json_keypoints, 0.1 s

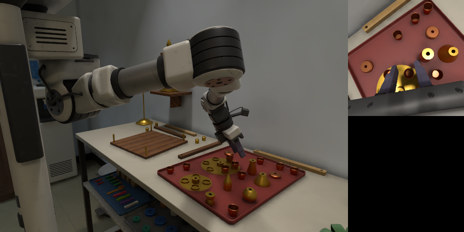R 757 -141 72, 46 -21 -86, -42 -91 0, 37. Base. Camera 81 -573 387, 63 75 -22, 77 -64 -1
{"arm": {"points": [702.4, -115.6, 175.9, 769.3, -115.7, 72.4, 745.3, -166.9, 72.4]}, "base": [0.0, 0.0, 0.000]}

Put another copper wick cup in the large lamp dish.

{"arm": {"points": [748.9, -130.3, 188.2, 816.3, -128.8, 84.6, 791.1, -182.9, 84.6]}}
